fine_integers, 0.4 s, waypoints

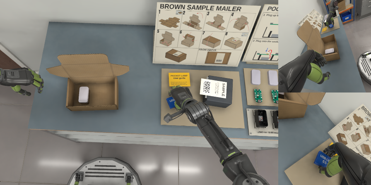R 486 -381 48, 0 -1 -100, 94 34 0, 50, tips 16 21 124, 21 91 128, 4 81 126, -12 84 122, -26 83 111. L 482 201 169, -16 -7 -98, -40 92 0, 28, tips 15 -25 124, 21 -68 125, 4 -68 125, -12 -69 122, -27 -71 109. Base. Camera 214 -229 1014, 31 1 -95, 2 -100 0
48559,-38120,4755,18035,25652,-143,4998,1582,2106,12401,2073,9065,12802,365,8142,12556,-1203,8402,12173,-2644,8279,11086,48222,20055,16892,6039,-29091,593,2780,1529,-2524,12387,2147,-6778,12504,402,-6830,12487,-1240,-6890,12168,-2699,-7089,10918,0,0,0

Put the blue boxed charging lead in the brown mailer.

48660,-36410,11624,12235,28853,-101,3574,1447,3201,12199,2077,9071,12800,383,7123,12365,-1205,8382,12171,-2751,8720,10900,48215,20054,16895,6042,-29095,589,2816,1526,-2534,12387,2147,-6745,12517,405,-6835,12484,-1236,-6828,12173,-2707,-7103,10920,4,2,-1
